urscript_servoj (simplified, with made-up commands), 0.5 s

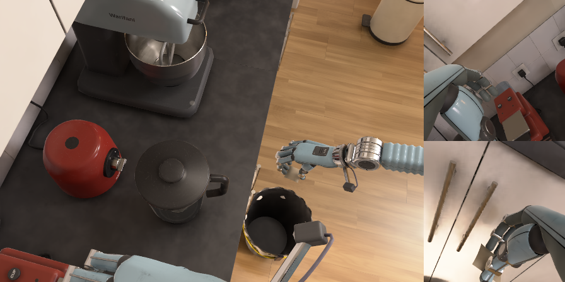R joints -29 62 11 101 65 -28 12, 365 -495 747, -6 18 -98, 97 -21 -10, 37, tips 16 63 127, 25 117 127, 6 117 127, -11 115 122, -28 115 106. L joints 128 34 -58 60 70 -98 51, 598 -39 1361, 0 0 -100, -100 0 0, 108, tips 16 -23 126, 25 -155 127, 6 -155 127, -11 -156 122, -28 -156 103. Torso joints 361. Camera 525 -15 1847, 9 -42 -90, -97 -25 2
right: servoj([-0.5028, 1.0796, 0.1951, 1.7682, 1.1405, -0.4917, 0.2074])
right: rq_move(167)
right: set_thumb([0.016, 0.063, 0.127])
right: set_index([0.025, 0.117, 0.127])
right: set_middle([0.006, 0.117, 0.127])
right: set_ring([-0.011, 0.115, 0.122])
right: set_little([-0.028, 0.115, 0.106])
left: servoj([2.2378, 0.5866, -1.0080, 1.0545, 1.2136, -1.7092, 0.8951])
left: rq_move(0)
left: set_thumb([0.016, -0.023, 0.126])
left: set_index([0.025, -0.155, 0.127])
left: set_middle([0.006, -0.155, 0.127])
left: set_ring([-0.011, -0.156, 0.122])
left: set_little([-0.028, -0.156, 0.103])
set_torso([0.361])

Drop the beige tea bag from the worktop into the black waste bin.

right: servoj([-0.3424, 0.9248, -0.0483, 1.5329, 1.0389, -0.3787, 0.0805])
right: rq_move(203)
right: set_thumb([0.016, 0.068, 0.126])
right: set_index([0.025, 0.113, 0.127])
right: set_middle([0.006, 0.115, 0.127])
right: set_ring([-0.011, 0.114, 0.122])
